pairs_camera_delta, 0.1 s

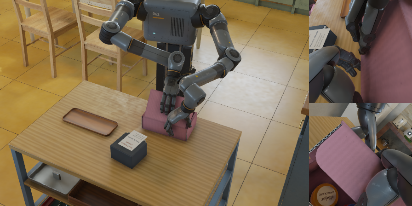R 80 16 1909, -8 85 51, -22 49 -85, 93, tips 17 -3 124, 29 108 123, 6 105 124, -17 100 121. L 114 110 1854, 23 68 69, 97 -21 -12, 70, tips 17 -1 123, 27 -89 125, 6 -87 125, -16 -84 121. Base. Camera 1278, 2 -80 -60

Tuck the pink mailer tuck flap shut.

R: position x=+2 y=+2 z=-2 rotation rx=+2.6 ry=-0.8 rz=-1.2 grip=-1 thumb thumb_x=+0 thumb_y=+0 thumb_z=+1 index index_x=+0 index_y=+0 index_z=+1 middle middle_x=+0 middle_y=+1 middle_z=+0 ring ring_x=+0 ring_y=+3 ring_z=+0 | L: position x=+0 y=+4 z=+4 rotation rx=+0.4 ry=+0.5 rz=+0.2 grip=-14 thumb thumb_x=+0 thumb_y=-4 thumb_z=+0 index index_x=+0 index_y=+2 index_z=+0 middle middle_x=+0 middle_y=+0 middle_z=+0 ring ring_x=+0 ring_y=-1 ring_z=+0 | base forward=+0 left=+0 turn_left=+0.0
